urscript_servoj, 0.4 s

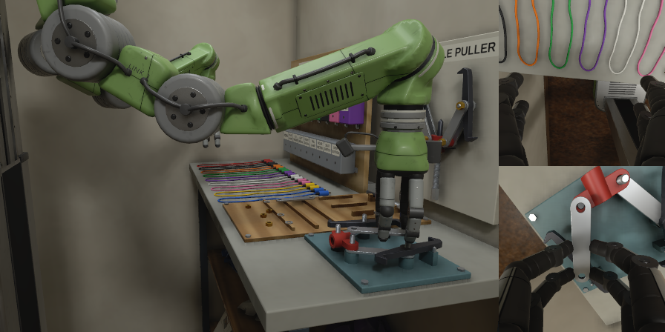R joints 22 12 36 63 125 142 45, 527 -380 60, 0 0 -100, 53 85 0, 15, tips 18 -16 146, 18 16 146, -18 15 146, -18 -16 146. L joints 27 -35 85 64 64 -153 127, 393 355 119, 0 0 -100, 0 -100 0, 126, tips 18 74 147, 18 -74 147, -18 -74 147, -18 74 147. Torso joints 777. Base. Camera 153 -828 259, 30 94 -18, 95 -31 -1
servoj([0.3863, 0.2010, 0.6222, 1.0954, 2.1738, 2.4739, 0.7814]) # right
rq_move(224) # right
set_thumb([0.018, -0.016, 0.146]) # right
set_index([0.018, 0.016, 0.146]) # right
set_middle([-0.018, 0.015, 0.146]) # right
set_ring([-0.018, -0.016, 0.146]) # right
servoj([0.4679, -0.6080, 1.4846, 1.1235, 1.1172, -2.6639, 2.2203]) # left
rq_move(0) # left
set_thumb([0.018, 0.074, 0.147]) # left
set_index([0.018, -0.074, 0.147]) # left
set_middle([-0.018, -0.074, 0.147]) # left
set_ring([-0.018, 0.074, 0.147]) # left
set_torso([0.777])
set_base([0.000, 0.000, 0.0000])

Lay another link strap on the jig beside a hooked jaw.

servoj([0.3838, 0.1997, 0.6194, 1.0979, 2.1759, 2.4714, 0.7855]) # right
rq_move(254) # right
set_thumb([0.018, -0.007, 0.143]) # right
set_index([0.018, 0.005, 0.141]) # right
set_middle([-0.018, 0.002, 0.141]) # right
set_ring([-0.018, -0.003, 0.141]) # right
set_base([0.000, 0.000, 0.0002])
